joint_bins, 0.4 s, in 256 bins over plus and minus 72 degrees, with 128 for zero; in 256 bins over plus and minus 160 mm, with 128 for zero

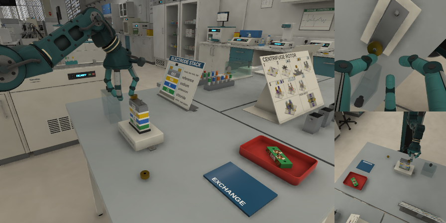R joints -29 19 98 -13 -78 -159, 495 229 164, 1 2 -100, -99 -12 -1, 42, tips 0 -35 154, 23 13 152, -23 13 152. Torso joints 835. Base. Camera 327 -420 385, 44 80 -41, 88 -48 0

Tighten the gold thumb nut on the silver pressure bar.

122 133 119 124 130 134 71 128 133 128 128 128 128 128 128 128 128 128 128 128
